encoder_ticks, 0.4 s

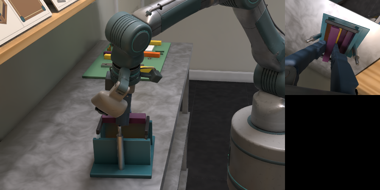R joints -67 33 71 -16 82 47, 328 531 112, 21 -20 -96, -36 90 -26, 19. Torso joints 16. Base. Camera -118 1296 574, 41 -81 -41, -90 -44 -2
1285,2421,2854,1867,2985,2586,19,16,0,0,2048

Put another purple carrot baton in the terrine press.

1283,2425,2889,1864,2947,2600,10,16,0,0,2048
